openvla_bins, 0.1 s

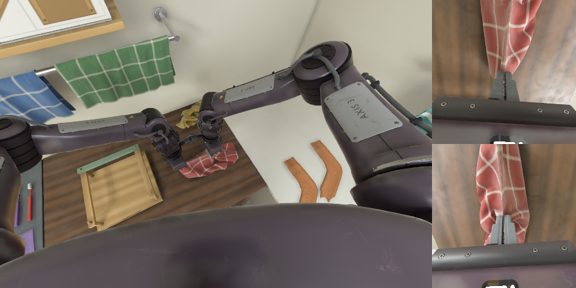R -28 36 765, -6 52 85, -46 -77 44, 2. L -145 88 735, 7 47 88, 46 77 -44, 2. Base. Head -8 60. Camera 1556, 0 -49 -87

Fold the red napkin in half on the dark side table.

124 131 129 128 128 128 7 124 131 129 128 128 128 7 128 128 128 128 128
